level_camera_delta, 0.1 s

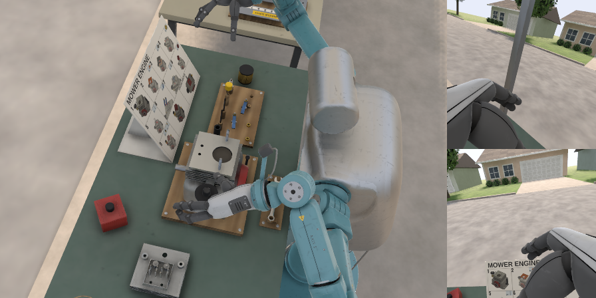R 61 961 1118, -34 66 -67, -89 1 45, 96, tips 15 -12 123, 21 106 124, 4 106 125. L 28 935 557, -57 58 58, 70 -3 72, 96, tips 15 12 123, 21 -106 124, 4 -106 125. Base. Camera 2169, 7 81 58, 100 -9 0

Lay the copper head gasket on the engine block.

R502498496500500500500 L502500496500500500500 B476530510
